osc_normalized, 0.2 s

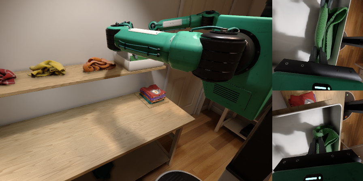R 719 -93 458, -15 12 -98, -99 7 16, 8. L 728 49 455, -17 -29 -94, -99 7 15, 9. Base. Camera -94 636 757, 69 -52 -51, -57 -82 7

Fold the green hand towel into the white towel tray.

[0.055, -0.003, 0.051, 0.000, 0.000, 0.000, 0.92, 0.057, -0.003, 0.051, 0.000, 0.000, 0.000, 0.92, 0.000, 0.000, 0.000]
